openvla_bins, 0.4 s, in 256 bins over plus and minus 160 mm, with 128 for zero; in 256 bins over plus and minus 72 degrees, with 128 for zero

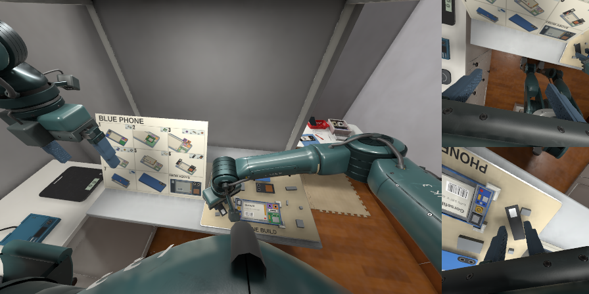R -1 198 517, -5 66 75, -84 37 -38, 30. L -289 26 319, 1 73 68, 99 8 -9, 110. Base. Camera 542, 0 -73 -68

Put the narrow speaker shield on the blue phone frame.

127 130 130 128 128 128 68 128 128 128 128 128 128 255 128 128 128
